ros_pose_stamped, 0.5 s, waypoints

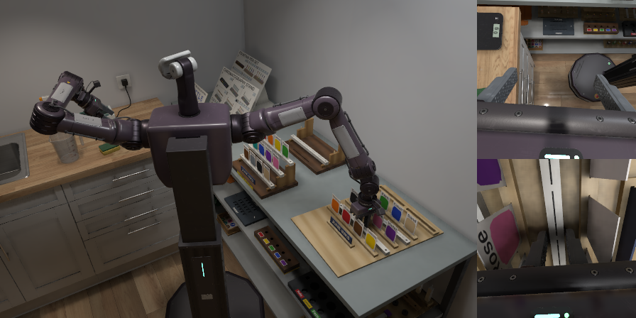R -85 -650 29, 0 0 -100, -37 93 0, 26. L 332 379 360, 22 -60 -77, -94 -35 0, 110. Base. Camera -1214 -172 1162, 82 0 -57, -3 -100 -5
right_pose: {position: {x: -0.0851, y: -0.6501, z: 0.0295}, orientation: {x: 0.187, y: -0.982, z: -0.001, w: 0.001}}
right_gripper: {position: 0.0260}
left_pose: {position: {x: 0.3323, y: 0.3786, z: 0.3602}, orientation: {x: 0.772, y: -0.538, z: 0.277, w: 0.193}}
left_gripper: {position: 0.1100}
base: {forward: 0.0000, left: 0.0000, turn_left: 0.000}

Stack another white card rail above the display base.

right_pose: {position: {x: -0.0852, y: -0.6499, z: 0.0267}, orientation: {x: 0.187, y: -0.982, z: 0.003, w: 0.000}}
right_gripper: {position: 0.0000}
left_pose: {position: {x: 0.3324, y: 0.3791, z: 0.3600}, orientation: {x: 0.772, y: -0.538, z: 0.277, w: 0.193}}
base: {forward: 0.0001, left: 0.0000, turn_left: 0.000}
